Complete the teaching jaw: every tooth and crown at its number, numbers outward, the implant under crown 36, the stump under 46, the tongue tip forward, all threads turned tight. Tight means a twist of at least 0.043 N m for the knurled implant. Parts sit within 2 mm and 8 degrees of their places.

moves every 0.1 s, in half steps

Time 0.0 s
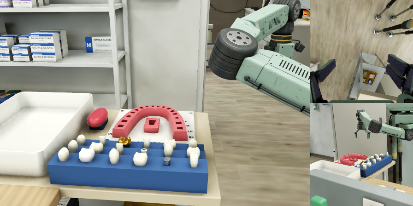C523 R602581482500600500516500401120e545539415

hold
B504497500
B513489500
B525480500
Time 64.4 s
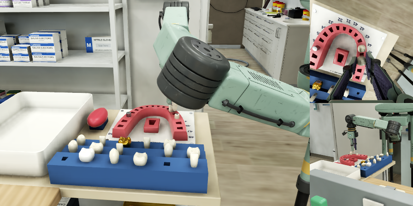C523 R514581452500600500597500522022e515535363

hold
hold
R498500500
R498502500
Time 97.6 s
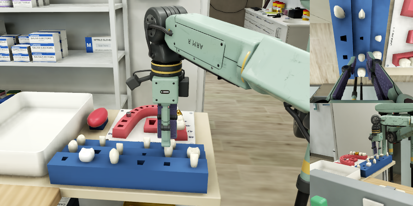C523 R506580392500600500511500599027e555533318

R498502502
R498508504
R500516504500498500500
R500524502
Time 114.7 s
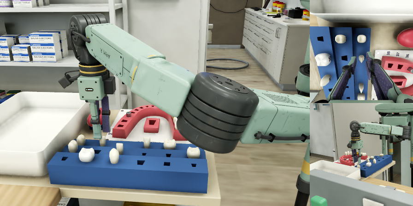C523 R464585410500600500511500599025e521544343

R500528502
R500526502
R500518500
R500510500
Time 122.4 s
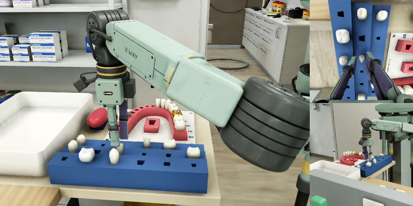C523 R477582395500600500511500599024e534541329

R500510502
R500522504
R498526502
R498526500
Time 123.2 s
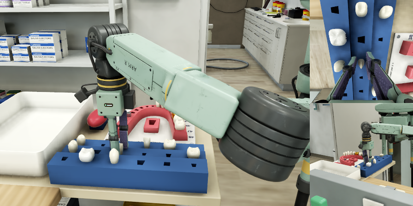C523 R476588396500600500511500599024e534544329

R500500500500500500485
hold
hold
hold
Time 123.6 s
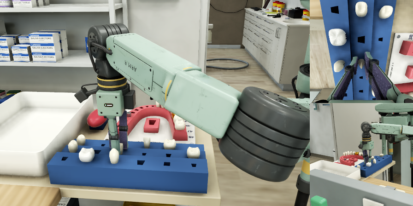C523 R476588396500600500511500599016e534544329

hold
hold
hold
hold
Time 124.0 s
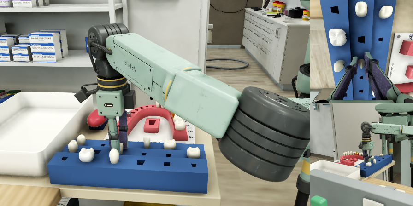C523 R476588396500600500511500599015e534544329

hold
hold
R500480500
R500456502
R503432506
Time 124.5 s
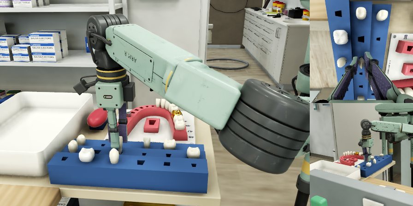C523 R476582396500600500511500599015e534542329

R506424517500498500500
R513438546
R519464577500496500500
R523484593
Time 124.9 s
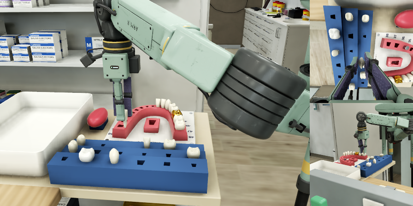C523 R480570408500600500509500600015e532534336

R525494596500496500500
R527500598
R525506596502496500500
R525508596
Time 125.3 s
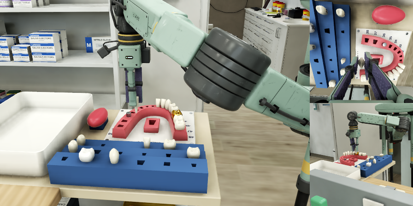C523 R485571429500600500506500600015e525529349

R525510594500498500500
R525512596500496500500e458514568
R523514593502496500500e454530569
R524518591502496500500e466518570
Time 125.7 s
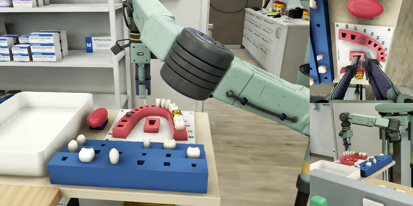C523 R491574450500600500504500600015e516531363

R526520592
R523522581502498500500
R518526567502496500500
R509528539
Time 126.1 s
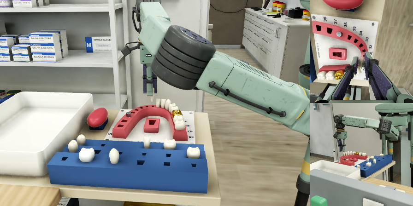C523 R496579466500600500501500600015e512532378

R506528521502498500500
R501518506
hold
R500500500
hold
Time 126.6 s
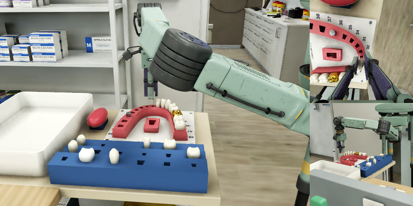C523 R496582468500600500500500600015e511533380

R500502500
R500512500
R500522502
R498528502
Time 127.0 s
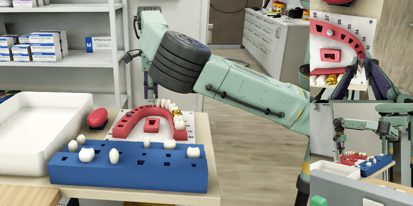C523 R496585468500600500500500600015e511534380

R500528500
R500520500
R500512500
hold
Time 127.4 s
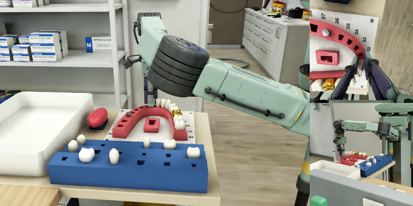C523 R496589468500600500500500600015e510536379

hold
R500504500500500500510
R500504500500500500508
hold
hold
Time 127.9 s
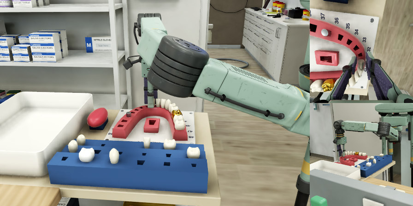C523 R496589468500600500500500600024e510536379

hold
hold
R500478500
R500456496
R499442476500502500500
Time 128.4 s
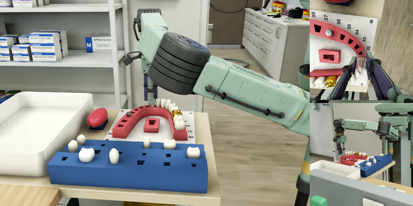C523 R496585468500600500500500600024e511534379

R496440449500504500500
R497454423
R497474407498504500500e521500420
R495490401e522512416
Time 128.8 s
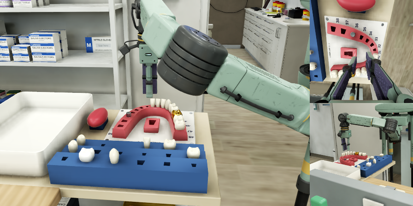C523 R495575452499600500503500600024e515531366

R494500401498504498500
R494506397500504498500
R496510397500504500500
R495514401498504500500
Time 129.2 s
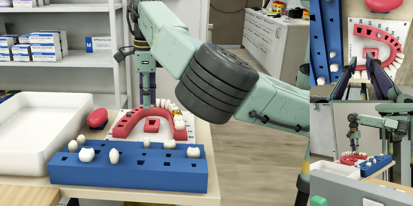C523 R494576430499600501506499600024e523535347

R495518403498504500500
R494522411498504498500
R495524423498504498500
R498528449498504500500
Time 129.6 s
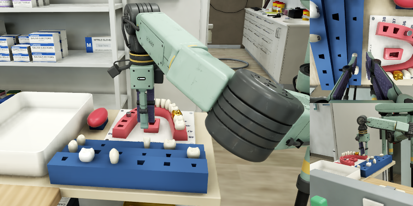C523 R493579413500600501509499600024e531541332

R500530470
R499518488500502500500
hold
R500500500
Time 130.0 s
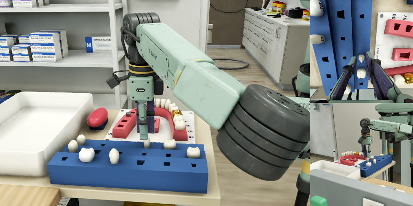C523 R493584407500600500511500599024e534544329

hold
R500502500
R498512502
R498524502e494518499
R500528502
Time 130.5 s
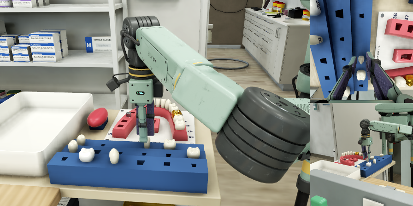C523 R492587407500600500511500599024e533546329

R500526500
R500520498
R500512500
hold
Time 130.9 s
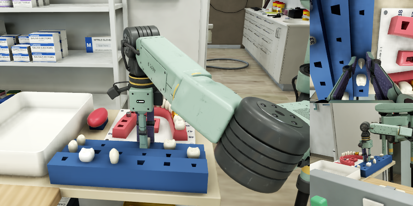C523 R492591407500600500511500599024e533548328

R500502500
R500500500500500500486
hold
hold
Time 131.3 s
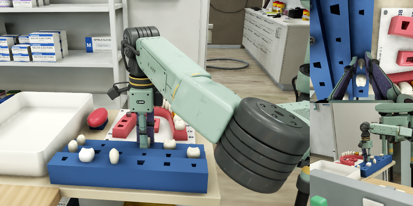C523 R492591407500600500511500599018e533548328

hold
hold
hold
hold
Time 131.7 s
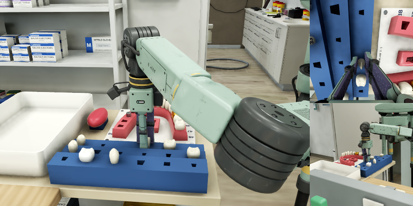C523 R492591407500600500511500599017e533548328

hold
R500480500
R500458500
R500434504500496500500
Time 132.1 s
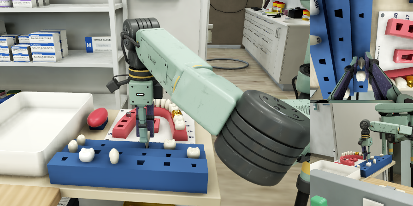C523 R492585407500600500510500599017e533546329

R501420512498492500500
R500426538498490500500
R498442566500488500500
R498464586500486500500
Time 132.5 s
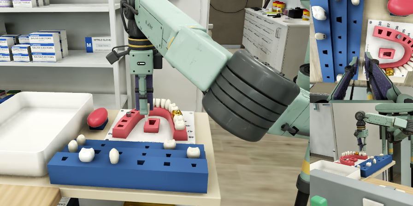C523 R492570418500600500502500600017e530535337

R497484594500484500500
R497500596502484500500e459484572
R497508598502486500500
R499512597502486502500
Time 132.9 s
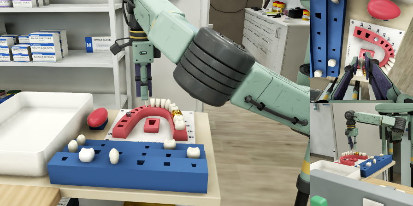C523 R492570439501600499491501600017e521530354

R499516597502486502500
R499522597502486500500e462514580
R497526590502486500500e459532578
R497532578500486502500e468528569
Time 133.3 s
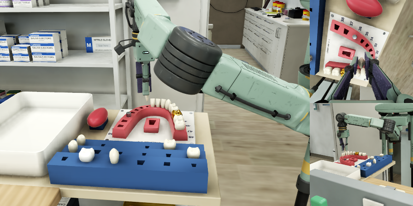C523 R491575459501600500480500598017e514532371

R499532564500486502500e482514554
R499532540502488500500
R498530518502490500500
R499518506
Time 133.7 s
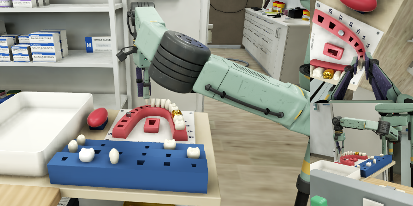C523 R491582467500600500471500596017e511534380

R500506500
hold
hold
R500512500
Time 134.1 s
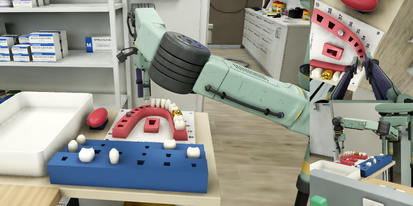C523 R491582467500600500471500596017e511535380

R500524502
R500528502
R500526500
R500520500
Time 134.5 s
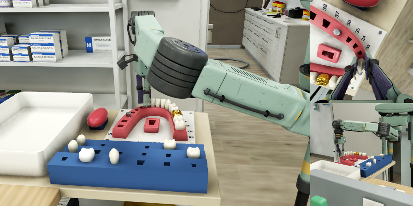C523 R491588467500600500471500596017e510537379

R500512500
hold
R500504500
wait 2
R500504500500498500510
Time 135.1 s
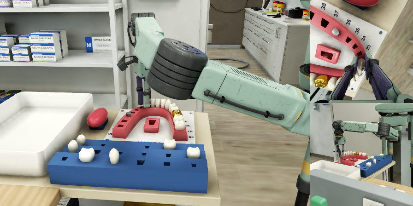C523 R491589467500600500472500596017e510537379

R500504500500498500508
hold
hold
hold
hold
